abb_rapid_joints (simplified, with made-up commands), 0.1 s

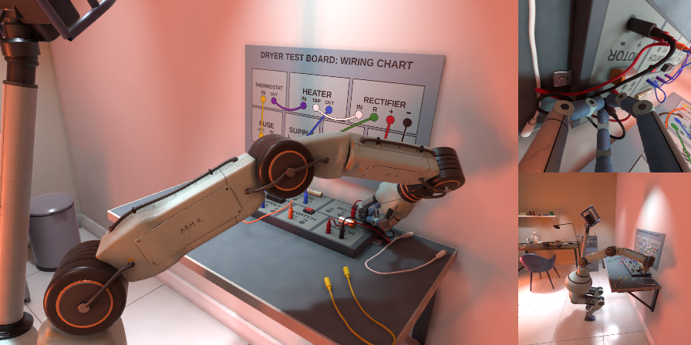R joints 34 44 47 49 92 -113, 615 -196 54, 21 65 -73, 20 70 68, 6, tips 0 -9 144, 11 4 146, -11 4 146. Torso joints 19. Base. Camera -222 -545 505, 71 61 -36, 66 -76 1
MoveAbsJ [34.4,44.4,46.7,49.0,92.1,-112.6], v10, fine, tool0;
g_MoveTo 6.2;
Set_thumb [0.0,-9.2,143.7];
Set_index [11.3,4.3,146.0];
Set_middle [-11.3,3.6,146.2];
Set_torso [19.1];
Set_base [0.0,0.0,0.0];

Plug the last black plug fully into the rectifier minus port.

MoveAbsJ [35.9,45.2,48.6,54.3,92.7,-116.4], v300, fine, tool0;
g_MoveTo 0.0;
Set_thumb [0.0,-7.7,142.8];
Set_index [-0.4,0.0,140.1];
Set_middle [0.6,0.0,140.1];
